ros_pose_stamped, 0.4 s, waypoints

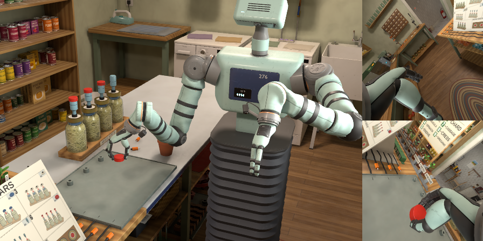R 375 -432 150, 0 1 -100, 36 -93 -1, 32, tips 13 16 105, 18 60 105, 3 61 105. L 555 109 322, 0 0 -100, -100 0 0, 81, tips 13 10 103, 18 -89 104, 3 -90 105. Base. Camera 1640 263 901, -87 -31 -39, -34 94 2
right_pose: {position: {x: 0.3754, y: -0.4322, z: 0.1504}, orientation: {x: -0.983, y: -0.185, z: 0.000, w: 0.004}}
right_gripper: {position: 0.0324}
right_thumb: {thumb_x: 0.0127, thumb_y: 0.0155, thumb_z: 0.1046}
right_index: {index_x: 0.0180, index_y: 0.0602, index_z: 0.1054}
right_middle: {middle_x: 0.0032, middle_y: 0.0607, middle_z: 0.1053}
left_pose: {position: {x: 0.5548, y: 0.1094, z: 0.3219}, orientation: {x: -0.707, y: 0.707, z: 0.001, w: 0.000}}
left_gripper: {position: 0.0806}
left_thumb: {thumb_x: 0.0127, thumb_y: 0.0103, thumb_z: 0.1033}
left_index: {index_x: 0.0178, index_y: -0.0890, index_z: 0.1043}
left_middle: {middle_x: 0.0035, middle_y: -0.0895, middle_z: 0.1053}
base: {forward: 0.0000, left: 0.0000, turn_left: 0.000}

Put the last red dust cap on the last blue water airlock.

right_pose: {position: {x: 0.3494, y: -0.5378, z: 0.2188}, orientation: {x: -0.993, y: -0.118, z: -0.001, w: -0.001}}
right_gripper: {position: 0.0174}
right_thumb: {thumb_x: 0.0137, thumb_y: 0.0271, thumb_z: 0.1027}
right_index: {index_x: 0.0177, index_y: 0.0532, index_z: 0.1042}
right_middle: {middle_x: 0.0033, middle_y: 0.0572, middle_z: 0.1044}
left_pose: {position: {x: 0.5549, y: 0.1092, z: 0.3216}, orientation: {x: -0.707, y: 0.707, z: 0.000, w: 0.001}}
base: {forward: 0.0002, left: 0.0000, turn_left: 0.000}
